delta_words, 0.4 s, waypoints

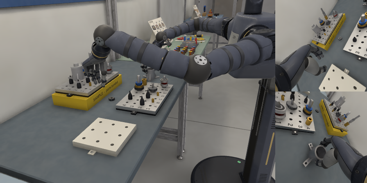R 61 447 1360, 1 100 0, -85 1 -53, 49, tips 15 15 124, 25 79 125, 7 78 125, -10 40 59, -21 39 53. L -164 313 825, 0 100 0, 61 0 -80, 31, tips 15 -23 124, 24 -69 125, 6 -70 125, -10 -40 66, -22 -39 59. Base. Camera 504, -2 40 92, 100 4 0

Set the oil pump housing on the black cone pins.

R right 2 up 57 near 26 ccw 3 tipleft 1 close 15t502529493i498483497m500485496r499502498l500501498 L right 0t500500500m500500500r500500499l500500500 B500500500
